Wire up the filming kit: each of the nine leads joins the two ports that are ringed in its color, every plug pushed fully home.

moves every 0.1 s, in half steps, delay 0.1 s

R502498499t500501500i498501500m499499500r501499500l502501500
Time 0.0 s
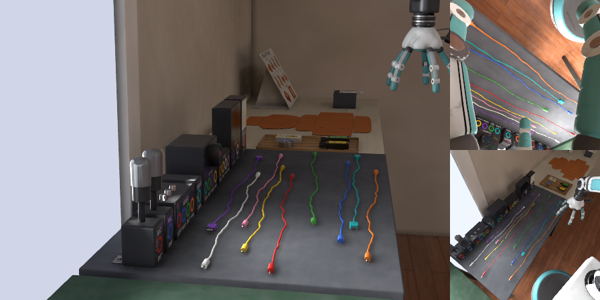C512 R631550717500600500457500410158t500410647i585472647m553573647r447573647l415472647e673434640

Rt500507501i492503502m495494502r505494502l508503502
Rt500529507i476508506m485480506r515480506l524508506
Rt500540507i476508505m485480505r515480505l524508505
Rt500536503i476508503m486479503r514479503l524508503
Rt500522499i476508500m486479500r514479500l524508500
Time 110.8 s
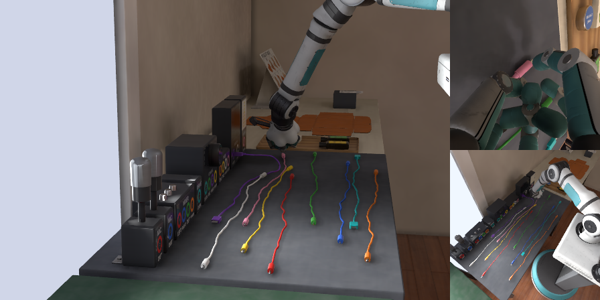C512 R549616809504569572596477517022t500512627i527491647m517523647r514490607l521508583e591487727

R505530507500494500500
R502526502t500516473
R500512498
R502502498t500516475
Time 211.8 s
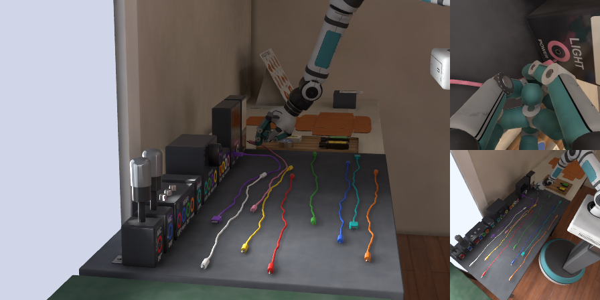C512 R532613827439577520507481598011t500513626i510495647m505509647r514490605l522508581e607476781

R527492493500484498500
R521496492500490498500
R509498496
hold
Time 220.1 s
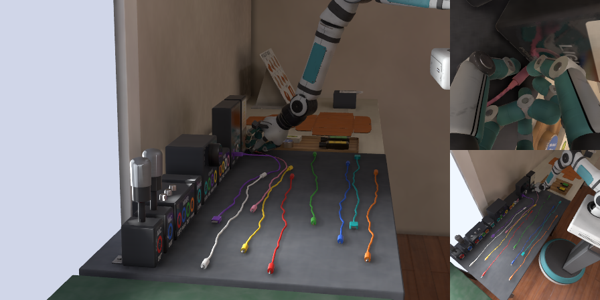C512 R525618831439564547543476587025t500478646i517494647m510514647r487518646l520506593e599486775

hold
Rr506491500
Rt500512502
Rr506491500
Rt500510501r505493500
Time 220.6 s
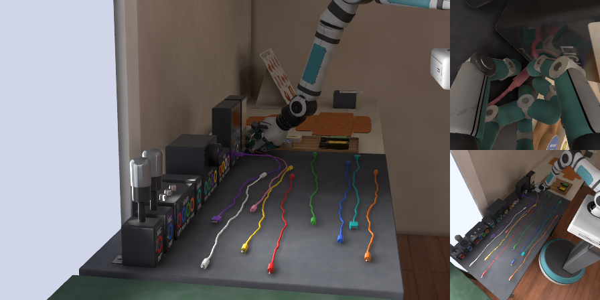C512 R525618831439564547543476587016t500485648i517494647m510514647r491512647l520506593e599486775

Rt500505500r504495500
Rt500504499r506491497
R502502500r507487494
Rr508484491
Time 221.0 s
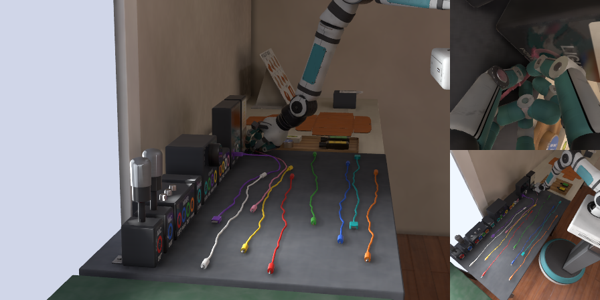C512 R525618830439564547543476587011t500489649i517494647m510514647r494510649l520506593e599486775

Rr507484490
Rr505485491
Rr502487492
Rr500488493
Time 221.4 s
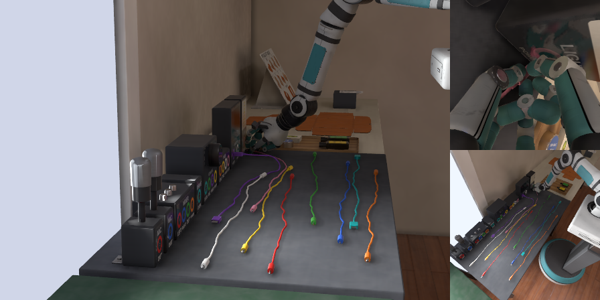C512 R525618831439564547543476587010t500488650i517494647m510514647r495508648l520506593e599486775

R502500498
R506490497
R509476496r502498499
R518466497r504498498
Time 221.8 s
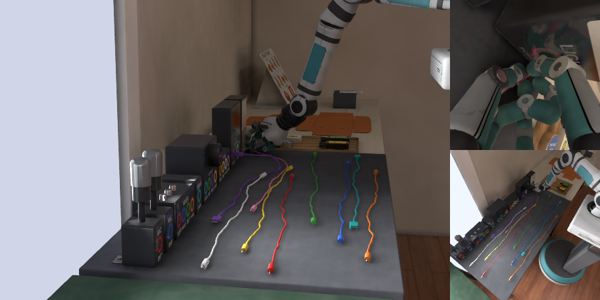C512 R526618830440564547543476587011t500487650i517494647m510514647r493507647l520506593e599485775

R522470496r504502500
R516482497r501501500
hold
Rr499501501
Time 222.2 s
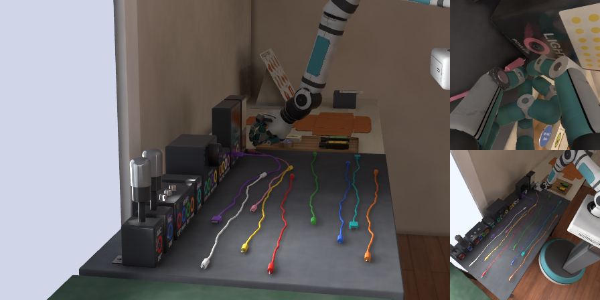C512 R529613830440564547543476587006t500492648i517494647m510514647r496506646l520506593e601479775

hold
R502496500r499500500
hold
Rt500486499i498501500m499499500r494508501l497499513
Rl495498516
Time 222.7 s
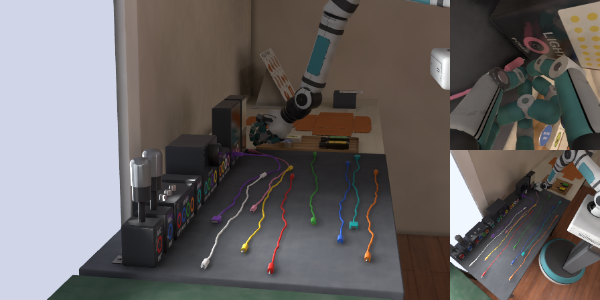C512 R529612830440564547543476587007t500492648i517494647m510514647r495507647l520506593e601479775

Rt500488499r494508501l495498515
Rr495507500l496499512
Rl497500509
Rr498503499l498500508
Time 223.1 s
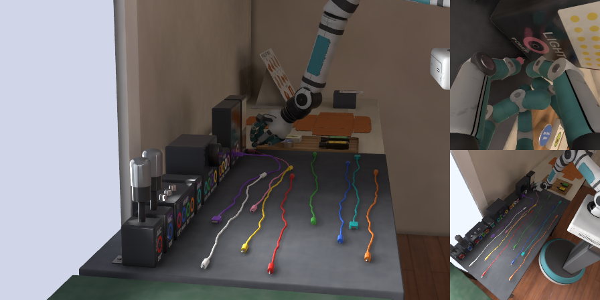C512 R529612830440564547543476587023t500478647i515495647m509514647r488516647l515505612e601479775

Rl498499508
Rl498499508
Rl498499507
Rl497499507
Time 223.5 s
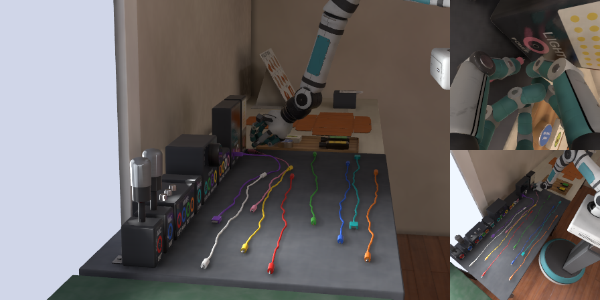C512 R529612830440564547543476587025t500478647i515495647m509514647r487518646l512504622e601479775

Rl497499507
hold
hold
R496504501497502496500
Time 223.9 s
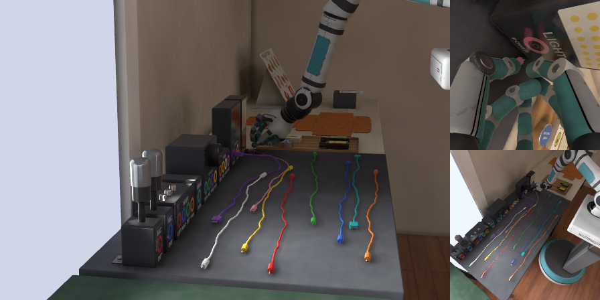C512 R529612830440564547543476587025t500478647i515495647m509514647r487518646l509503629e601479775

R490508502494506491500
R486514501492506489500
R484520499492506491500
R492524500495504493500
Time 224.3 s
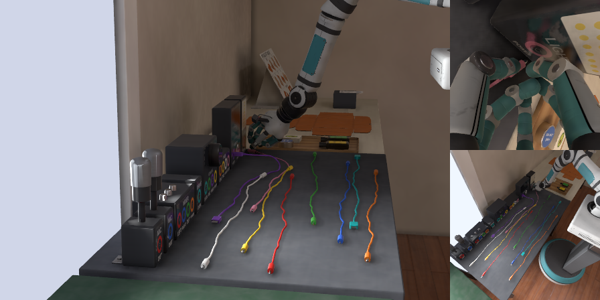C512 R526615830445570546544478587025t500478647i515495647m509514647r487518646l509503630e599482774

R500522498
R502512500
hold
hold
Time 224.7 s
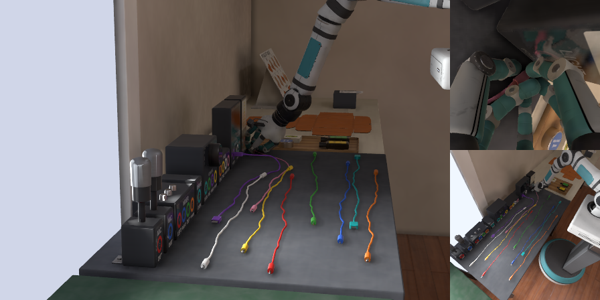C512 R525618830447572546545478587023t500479646i515495647m509514647r487518646l509503630e598484774

Rt500513502r505491500l508503489
Rl511504485
Rt500508502r504493500l510503486
Rt500498502r499501502l506502488
